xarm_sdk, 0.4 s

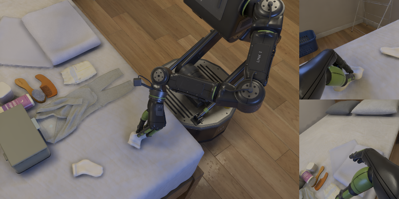R 468 -286 298, 68 32 -66, 30 -94 -15, 96, tips 15 -12 123, 21 106 124, 4 106 125, -13 107 122, -28 104 102. L 577 222 48, 51 -13 -85, -26 -97 -1, 0, tips 15 -40 125, 16 -53 126, 6 -44 68, -9 -40 60, -21 -40 54. Camera 912 620 1015, -38 -42 -82, -80 59 7
right.set_servo_cartesian([468.5, -285.8, 297.6, -167.3, -47.8, 8.4])
right.set_gripper_position(850)
right.move_thumb(14.9, -12.0, 123.1)
right.move_index(21.1, 105.6, 124.2)
right.move_middle(3.9, 106.3, 125.3)
right.move_ring(-12.6, 106.7, 121.6)
right.move_little(-28.2, 104.3, 102.2)
left.set_servo_cartesian([576.8, 222.3, 47.8, -179.7, -31.5, -15.2])
left.set_gripper_position(0)
left.move_thumb(14.9, -40.0, 125.2)
left.move_index(16.3, -53.4, 126.2)
left.move_middle(6.1, -43.7, 67.6)
left.move_ring(-9.5, -40.3, 59.9)
left.move_little(-21.1, -39.7, 54.3)

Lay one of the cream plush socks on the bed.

right.set_servo_cartesian([468.5, -285.8, 297.5, -167.4, -47.8, 8.5])
left.set_servo_cartesian([579.4, 215.2, 64.7, -179.7, -31.5, -15.3])
left.move_thumb(19.8, -79.7, 102.7)
left.move_index(25.0, -13.8, 101.5)
left.move_middle(6.1, -43.7, 63.6)
left.move_ring(-10.5, -41.3, 56.8)
left.move_little(-21.2, -41.0, 51.3)
